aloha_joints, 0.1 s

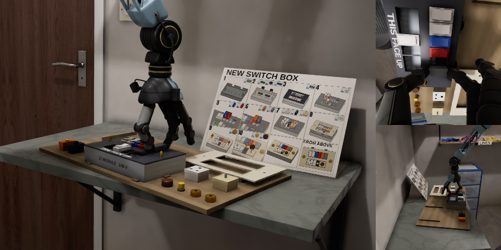R joints 38 42 7 103 -7 34 -14, 633 -356 85, 3 0 -100, 98 -22 3, 39, tips 0 -33 176, 30 95 176, 0 30 178, -30 95 176. Torso joints 529. Camera -355 -970 374, 86 46 -20, 48 -88 4
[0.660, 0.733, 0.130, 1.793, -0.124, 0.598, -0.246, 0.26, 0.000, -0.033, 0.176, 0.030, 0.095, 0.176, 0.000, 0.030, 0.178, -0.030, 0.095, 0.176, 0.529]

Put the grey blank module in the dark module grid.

[0.661, 0.734, 0.130, 1.794, -0.123, 0.595, -0.247, 0.16, 0.000, -0.026, 0.174, 0.030, 0.095, 0.176, 0.000, 0.019, 0.175, -0.030, 0.095, 0.177, 0.528]
